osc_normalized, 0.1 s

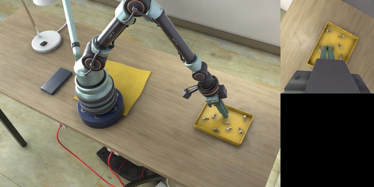R 422 -179 33, 37 -16 -91, -39 -92 0, 4. Camera 76 -762 980, 7 63 -78, 97 -24 -11

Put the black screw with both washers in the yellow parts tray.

[0.000, 0.000, 0.000, 0.000, 0.000, 0.000, -0.11]
